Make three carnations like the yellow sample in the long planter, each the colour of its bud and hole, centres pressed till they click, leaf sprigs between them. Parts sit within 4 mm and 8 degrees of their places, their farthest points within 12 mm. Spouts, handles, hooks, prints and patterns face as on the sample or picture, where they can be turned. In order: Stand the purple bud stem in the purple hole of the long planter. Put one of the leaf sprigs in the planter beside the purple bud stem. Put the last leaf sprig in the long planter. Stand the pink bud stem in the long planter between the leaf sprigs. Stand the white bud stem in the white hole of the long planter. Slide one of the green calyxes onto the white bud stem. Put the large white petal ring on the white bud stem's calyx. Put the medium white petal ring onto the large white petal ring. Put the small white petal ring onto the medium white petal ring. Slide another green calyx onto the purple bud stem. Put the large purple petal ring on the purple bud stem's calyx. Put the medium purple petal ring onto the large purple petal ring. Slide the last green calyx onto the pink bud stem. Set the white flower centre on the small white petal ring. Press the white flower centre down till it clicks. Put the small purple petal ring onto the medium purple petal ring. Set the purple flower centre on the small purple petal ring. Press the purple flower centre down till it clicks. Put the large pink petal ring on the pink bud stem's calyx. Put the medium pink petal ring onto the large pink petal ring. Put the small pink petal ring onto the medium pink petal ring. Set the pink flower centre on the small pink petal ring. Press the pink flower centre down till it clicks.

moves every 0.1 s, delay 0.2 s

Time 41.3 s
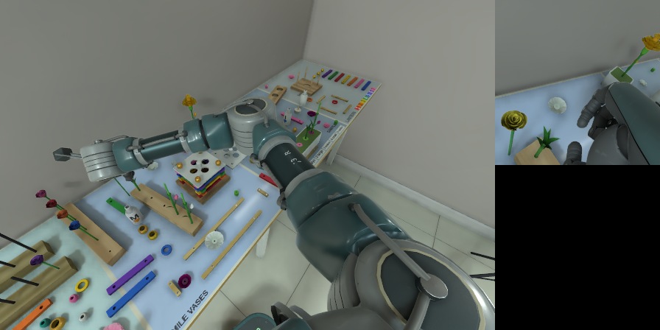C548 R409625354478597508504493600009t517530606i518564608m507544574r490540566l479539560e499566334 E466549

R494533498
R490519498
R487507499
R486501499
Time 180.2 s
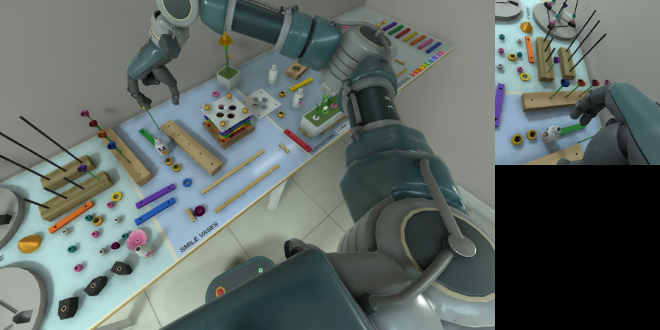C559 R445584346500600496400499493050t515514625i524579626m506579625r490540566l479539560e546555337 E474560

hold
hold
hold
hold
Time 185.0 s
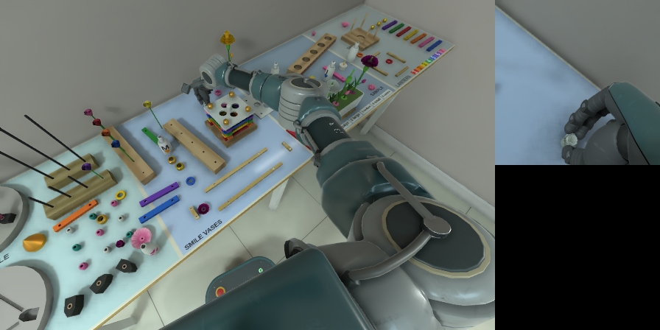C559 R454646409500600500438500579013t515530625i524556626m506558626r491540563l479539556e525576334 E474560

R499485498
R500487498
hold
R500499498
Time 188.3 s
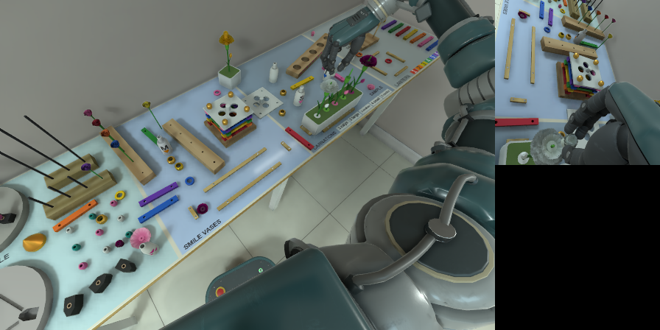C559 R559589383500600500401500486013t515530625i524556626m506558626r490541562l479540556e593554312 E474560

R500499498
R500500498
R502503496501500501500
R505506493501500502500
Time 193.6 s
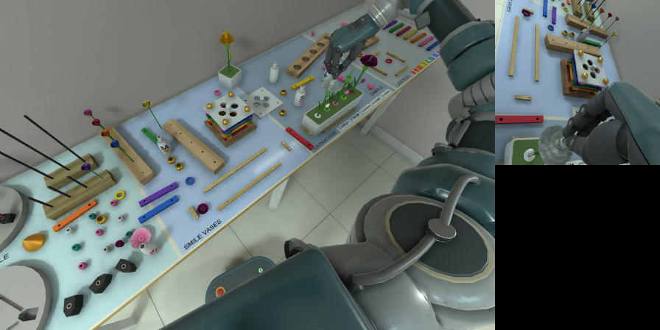C559 R561592382500600500401500486000t515544623i524551625m506550625r490541562l479540556e594553310 E474560

R499497498t500494500i500506500m501507500r500500502l500500502
Rt500486501i500510500m501514501
Rt500484501i500512500m501514501r500500502
Ri500510500r500500502l500500501
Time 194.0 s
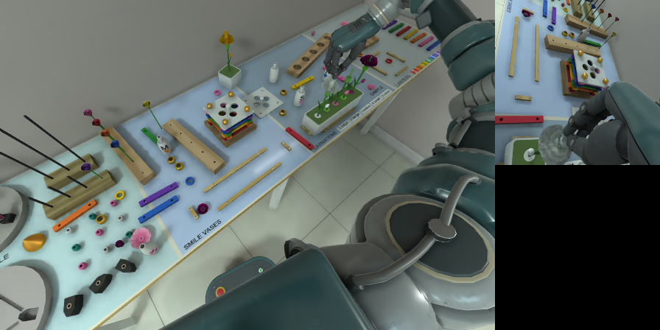C559 R561592382500600500401500486001t515540623i524555625m506556625r490541564l479540558e594553310 E474560

Rt500495500m500504500
Rl500499501
R500501498
R498506499
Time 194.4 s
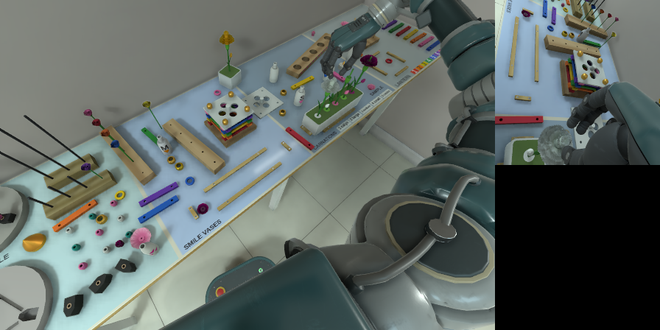C559 R561592382500600500401500486022t515528624i524565625m507565625r490541566l479539559e594553310 E474560

R497512499
R497510499
hold
hold
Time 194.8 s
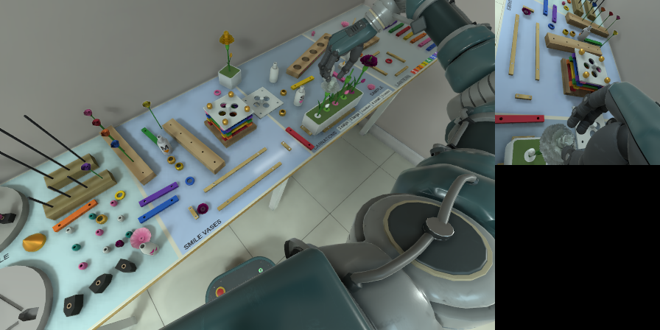C559 R560596382500600500401500486022t515528624i524565625m507565625r490541566l478539559e594554310 E474560

R499500497t500501500i500499500m500498500
R500501496t500505500i500496500m500495500
R500501497m500495500
Ri500496500m500494500
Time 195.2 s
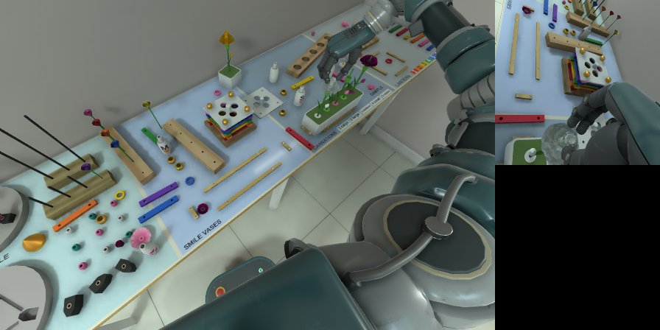C559 R561596382500600500401500486017t515531624i524563625m507562626r490541566l478539559e595554309 E474560

Rt500499500i500496500m500494500
R499498498i500496500m500499499
R499496498i500495500
R500494498i500495500
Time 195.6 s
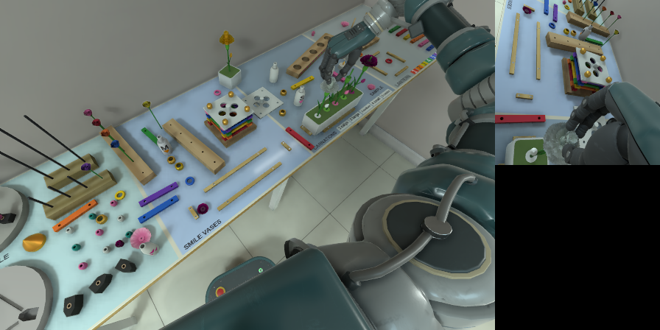C559 R560596382500600500401500486014t515530625i524559625m507559626r490541566l478539559e595554309 E474560

R499495498t500503500i500499500m500498500
R499497499t500506499i499499499m499497500r500500498l501500499
Ri499500499r500500497l501500497
Rt501507498i499497499m500497499
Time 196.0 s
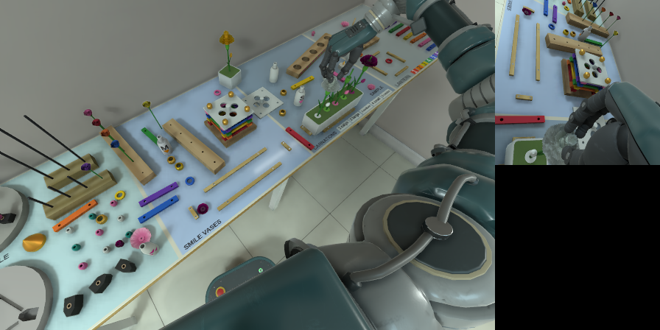C559 R560595382500600500401500486014t515530625i524558626m507559625r490541566l479539559e594554310 E474560

Rm500497499r500500497
Rt500505499l500501498
R500501498r500501498
R501503499
hold
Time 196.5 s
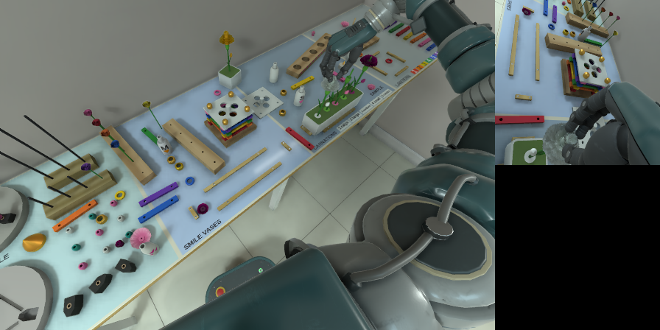C559 R561595382500600500401500486013t515530625i524558626m506558625r490541561l479540555e594554309 E474560

hold
hold
R499501498t500504499i500498499m500498499
Rt500501500i500499500m500499500
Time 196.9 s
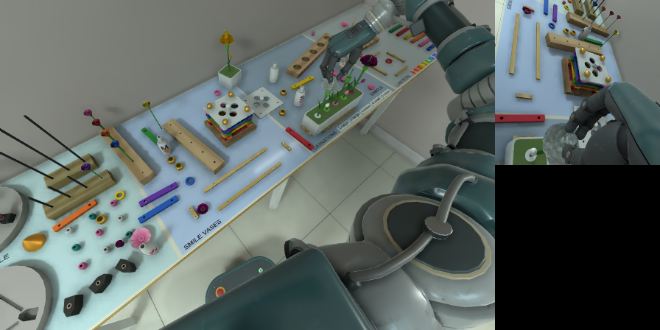C559 R561596382500600500401500486013t515530625i524558626m506558625r490541561l479540555e594554310 E474560

Rt500499500i500501500m500501500
Rt500498500i500502500m500502500
R500497499t500498500i500503500m500503500
R499493499t500497500i500503500m500503500
R499484498t500494500i500509500m500508500r500500501l500500501
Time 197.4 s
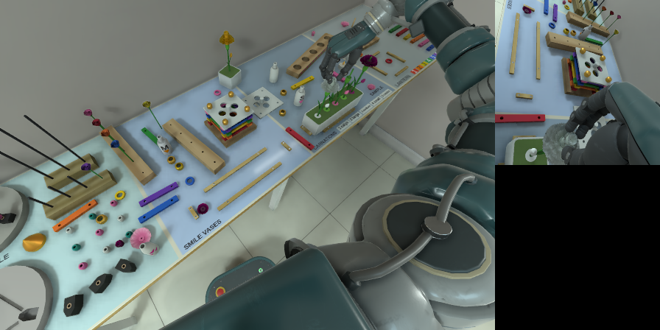C559 R561596382500600500401500486017t515528625i524560626m506560625r490541561l479540555e594554310 E474560

R497476496500499500500t500490500i500513500m500513500r500500502l500499502
R485476485500493500500t500486500i500517500m500517500r500499503l500499503
R471481474500486500500t500484500i500517500m500518500r500499503
R463490467500483500500i500513500m500514500l500500502
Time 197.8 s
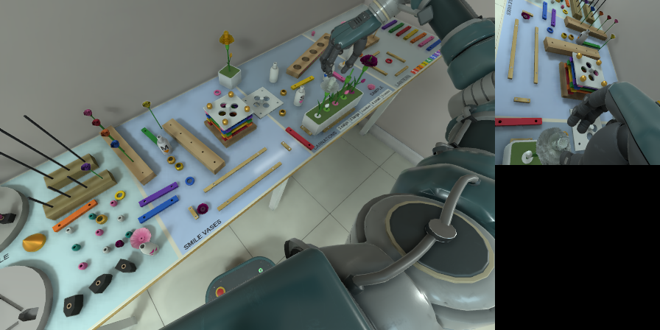C559 R556587378500600500402500479044t515516625i524576626m506575625r491541563l479539557e594553310 E474560

R460499465500483500500r500500502l500500502e503498497
R460506465500483500500
R461509465500482500500
R461513465499482500500
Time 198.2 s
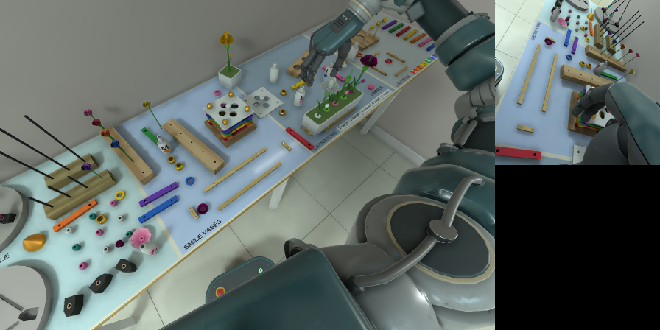C559 R542587366501600500410501457064t515507625i524585626m506586625r491540566l478539559e596552309 E474560

R461514466499483501500
R461516466500483501500
R462517466500483501500
R463518466500483500500
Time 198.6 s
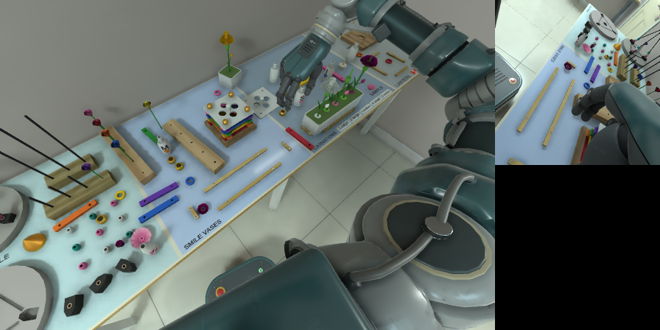C559 R525593352500600500424500435064t515507625i524586626m506586625r491540566l478539560e593555311 E474560

R463518467500483500500e484509514
R463519467499483500500e481508516
R463519468500483500500e477512517
R463519468500483500500
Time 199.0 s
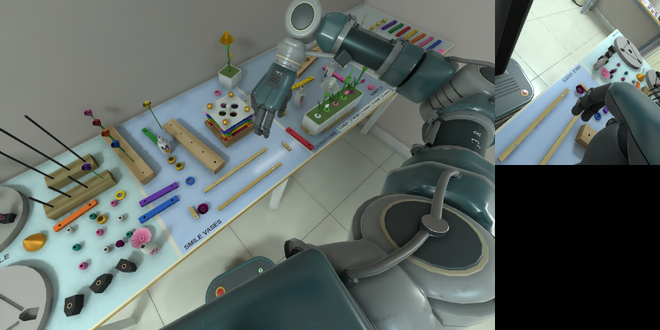C559 R507602336501600500446500416064t515507625i524586626m506586625r491540566l478539560e586559318 E474560

R463518467500483501500
R463518466500483501500
R463517466500483500500
R462516466500483500500e458515516
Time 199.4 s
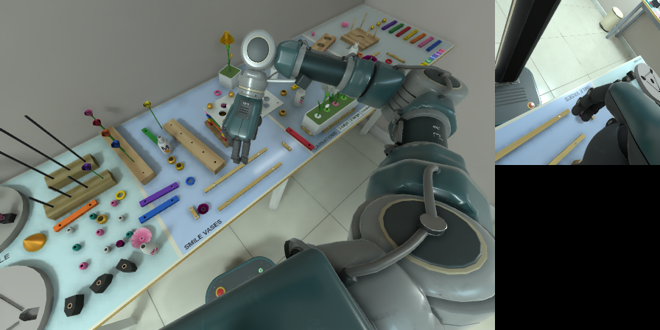C559 R490611322500600500470500405064t515507625i524586626m506586625r491540566l478539560e573567325 E474560

R462516466500483500500e455515514
R462515466500483500500e452514512
R462515467500483500500
R464518469500483500500
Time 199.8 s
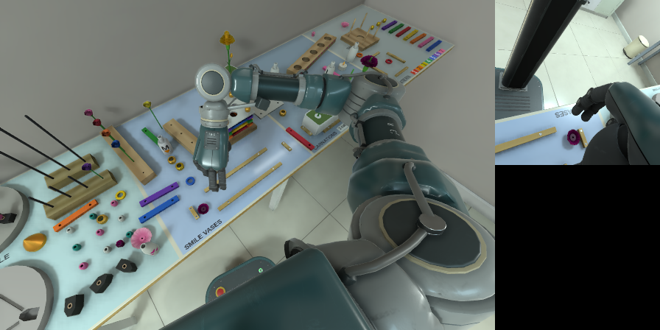C559 R476617310501600500492500400064t515507625i524586626m506586625r491540566l478539560e553574332 E474560

R469521472500484500500
R482515482500490501500
R494507493
R500502499
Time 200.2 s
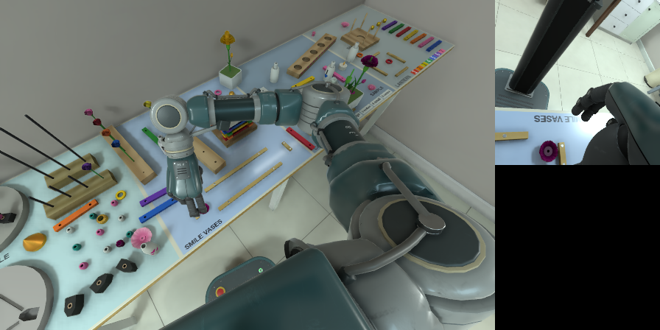C559 R464624299501600500514500401064t515507625i524586626m506586625r491540566l478539560e535580333 E474560

hold
hold
hold
hold
hold
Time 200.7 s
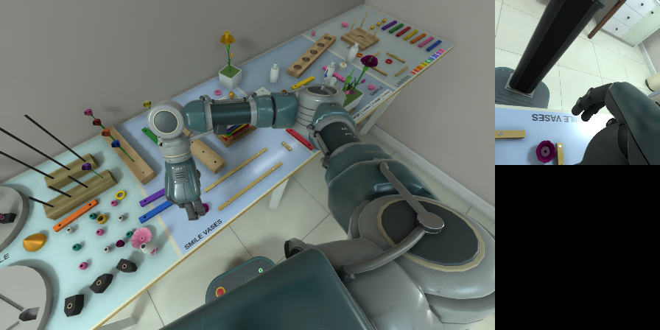C559 R463625299500600500514500401064t515507625i524586626m506586625r491540566l478539560e535580333 E474560

R500500500
hold
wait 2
R498514498t500503500i500496500m500495500
R496528498
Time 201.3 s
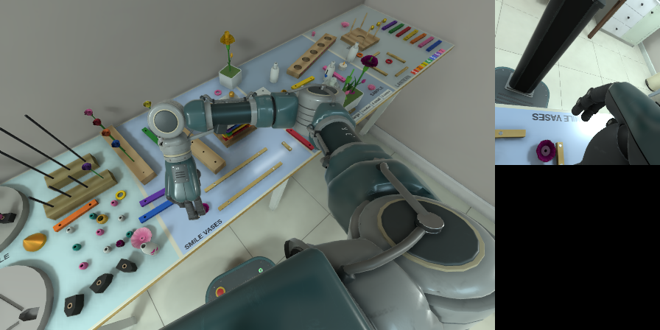C559 R463625300500600500514500401064t515507625i524586626m506586625r491540566l478539560e535580333 E474560

R497534498i500496500m500495500
R499534498t500503500i500495500m500495500
R500530499i500495500m500495500
R500523499t500503500i500495500m500495500e499506497
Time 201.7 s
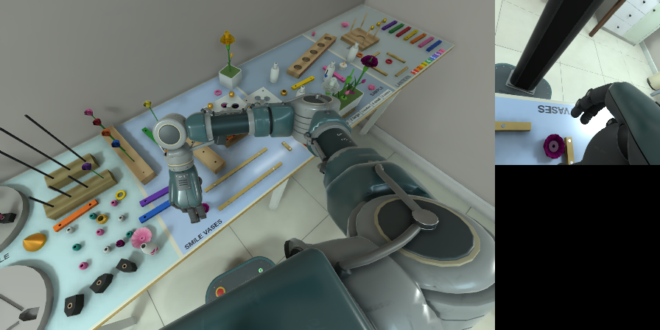C559 R463639299500600499514499401056t515510625i524581626m506580625r491540566l478539560e534586330 E474560

R500514499t500503500i500494500m500495500
R499507499t500504500i500494500m500495500
Ri500494500m500495500
Rt500504500i500494500m500495500
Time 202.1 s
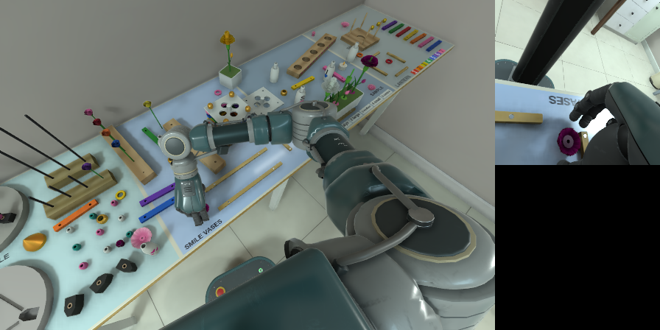C559 R463646299500600500514500401044t515514625i524573626m506573625r491540566l478539560e534588329 E474560

Rt500505500i500494500m500495500
Rt500506500i500494500m500495500
Rt500506500i500494500m500495500
Rt500506500i500493500m500495500
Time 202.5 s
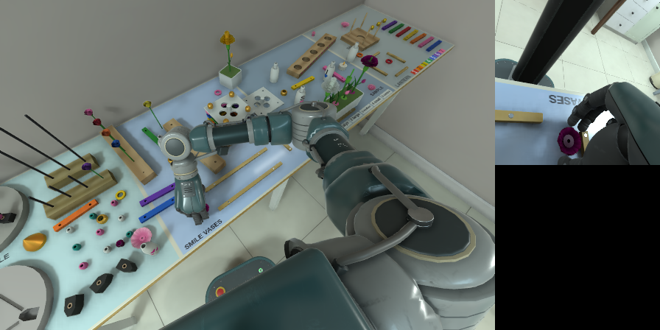C559 R463646299500600500514500401032t515519625i524566626m506567625r491540566l478539560e534588329 E474560

R500500499t500501500i500498500m500495500
Rt501505499i499497499m500499499
Rt501510498i499495498m500498498r500500498l501500498
Rm500499499r500500497
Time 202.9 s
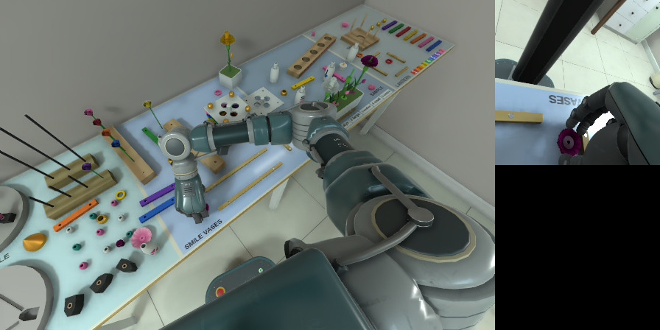C559 R463646299500600500514500401030t515519625i524564626m506564626r491540566l478539560e534588329 E474560

Rm500498499l501500497
R500500499t501508499r500500497
Rm500497499r499500497l500500498
hold
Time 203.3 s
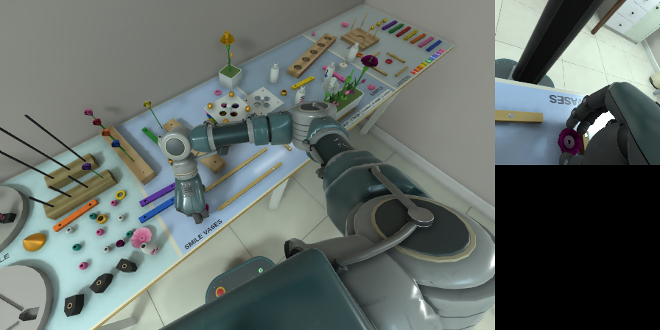C559 R463646299500600500514500401029t515521625i524564626m506565625r491540563l479539557e534588329 E474560

Rr500501498l500501498
hold
R499495499
R500484499
R501474503500504500500
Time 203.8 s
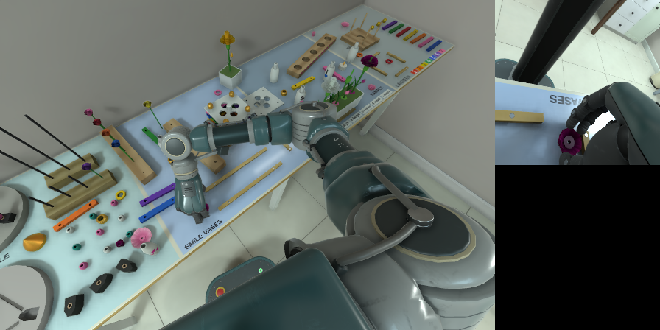C559 R463645299500600500514500401029t515521625i524564626m506565625r491541560l479540554e534588329 E474560

R503469511500512500500
R507470519500517500500
R510475527500519500500
R512481531500520499500
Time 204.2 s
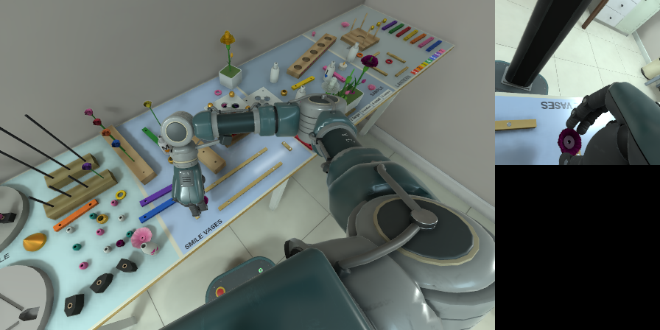C559 R465632306500600500496500400029t515521625i524564626m506565625r491541560l479540554e540583331 E474560

R514485533500519499500
R515487534500519500500
R516487534500519500500e528487497
R517488533501519500500e527487496
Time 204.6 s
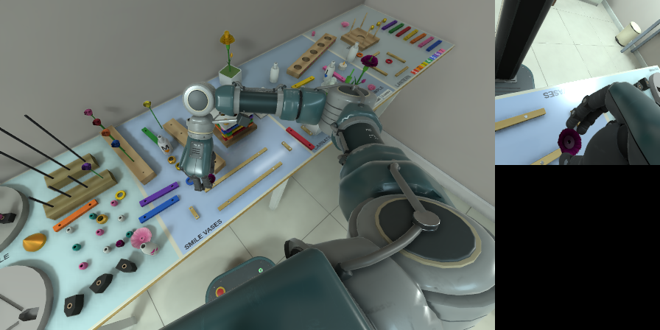C559 R472625321500600499467499406029t515521625i524564626m506565625r491541560l479540554e553578331 E474560

R517489533501519500500e526488495
R519490532500519500500
R520489532500519500500
R521489531500519500500
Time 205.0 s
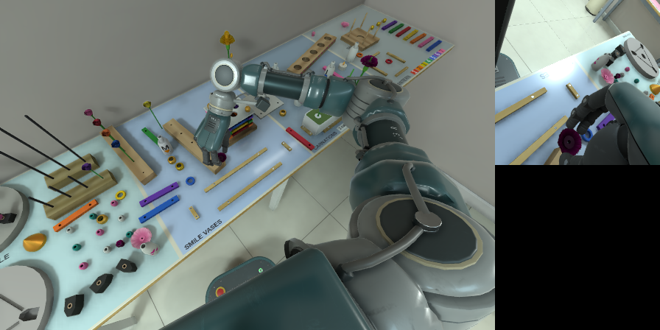C559 R479621334500600500444500417029t515521625i524564626m506565625r491541560l479540554e564573328 E474560

R521489530500519500500
R522489530500519499500
R523488529501519499500
R524487529501519500500
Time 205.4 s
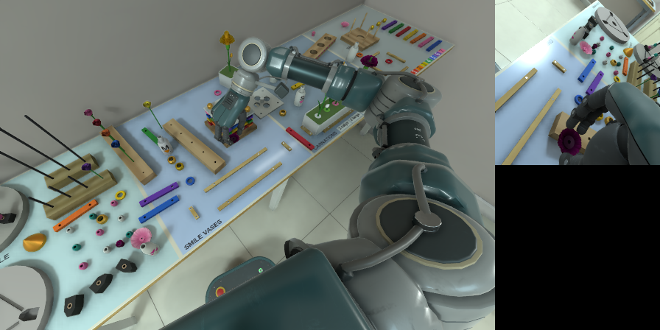C559 R488617348500600499423500437029t515521625i524564626m506565625r491541560l479540554e573569325 E474560

R525487527500518500500
R525488527500518500500e516488492
R525488527500519500500
R526487526500519500500
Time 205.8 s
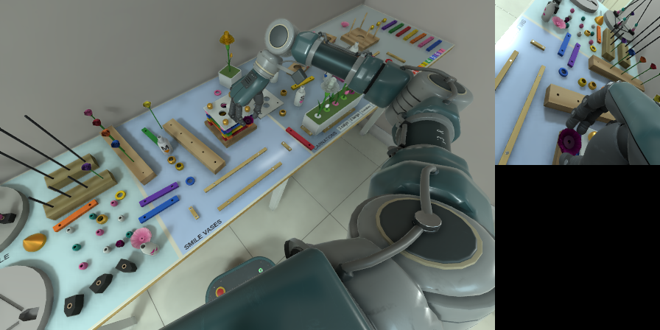C559 R501611362500600499407500464029t515521625i524564626m506565625r491541560l479540554e580565321 E474560

R527487525501519500500
R528487525501519500500
R528487524500519500500
R529487523500519500500
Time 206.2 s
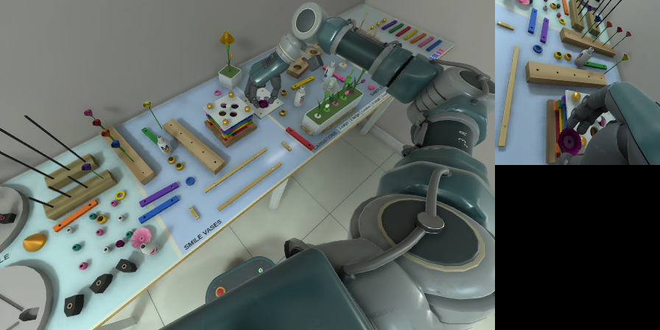C559 R513605374500600499400500493029t515521625i524564626m506565625r491541560l479540554e587561317 E474560

R530488522500519499500
R530488522500519499500
R530487522501519500500
R530487521501519500500t502508499r499501499l500500499
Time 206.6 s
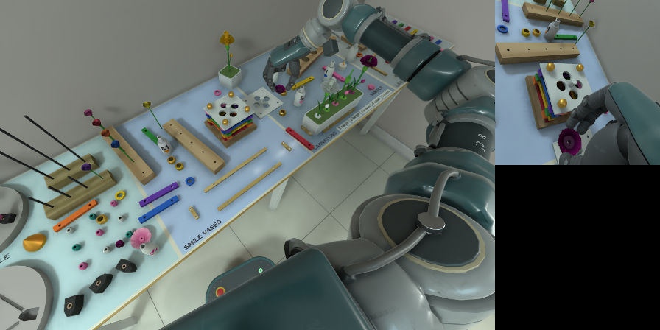C559 R526600384500600499402500522029t515521625i524564626m506565625r491541560l479540554e591558313 E474560

R532488520500519500500
R532489520500519500500
R533489519500519499500
R533489518500519499500e504492497
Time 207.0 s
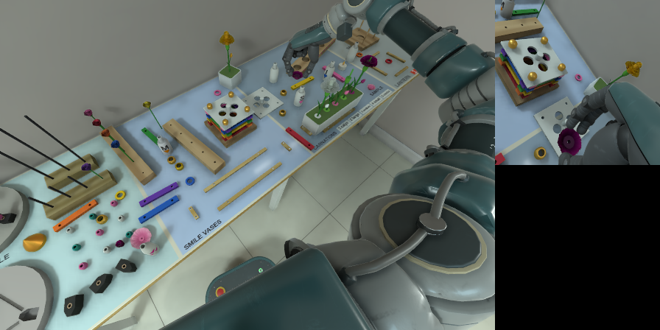C559 R541595393499600499413500549029t515521625i524564626m506565625r490542559l478540553e594556310 E474560

R533490517501519500500
R534490516501519500500
R535491515500519500500
R536491514500519500500
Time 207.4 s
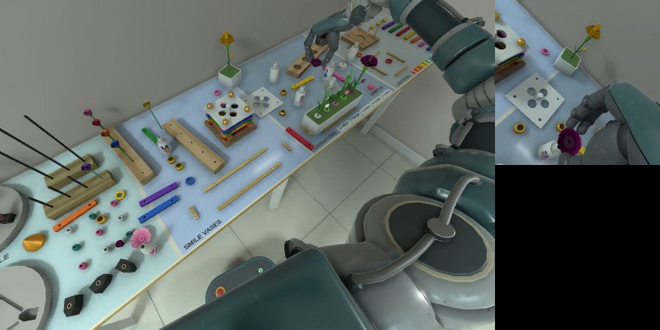C559 R556591401499600499430500572029t515521625i524564626m506565625r490542559l478540553e596553308 E474560

R536492513500519499500
R537493512500519499500
R537494511501519500500
R537495510501519500500
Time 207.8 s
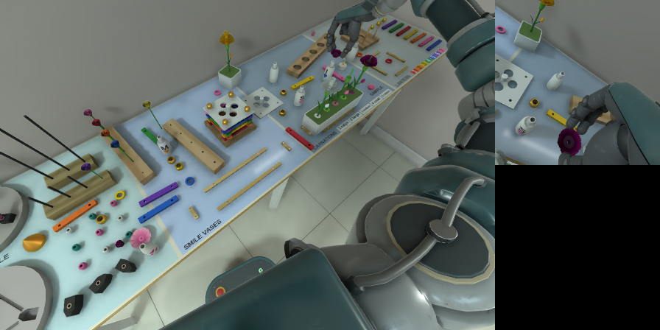C559 R572588407499600499454501589029t515521625i524564626m506565625r490542559l478540553e596552308 E474560

R538496509500519499500
R538497509500519499500
R538498508500518500500
R538500506500518500500
